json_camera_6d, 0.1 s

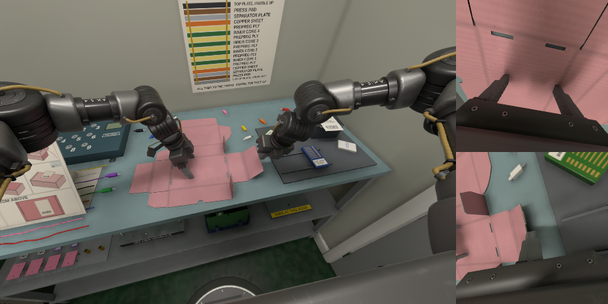R 130 15 651, -25 40 88, 97 5 25, 0. L -143 52 668, 25 64 73, -11 -73 68, 90. Base. Head -10 47. Camera 540, 0 -68 -73
{"right": {"position": [0.130, 0.015, 0.651], "rotation": [-0.055, -0.913, 0.404, 0.968, 0.051, 0.246], "gripper": 0.000}, "left": {"position": [-0.143, 0.052, 0.668], "rotation": [-0.962, 0.249, 0.112, -0.109, -0.726, 0.679], "gripper": 0.090}, "base": [0.000, 0.000, 0.000], "head": [-0.175, 0.820]}

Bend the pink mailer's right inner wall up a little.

{"right": {"position": [0.109, 0.006, 0.640], "rotation": [-0.034, -0.925, 0.379, 0.961, 0.074, 0.267], "gripper": 0.000}, "left": {"position": [-0.141, 0.059, 0.676], "rotation": [-0.959, 0.257, 0.117, -0.112, -0.725, 0.679], "gripper": 0.090}, "base": [0.000, 0.000, 0.001], "head": [-0.174, 0.820]}
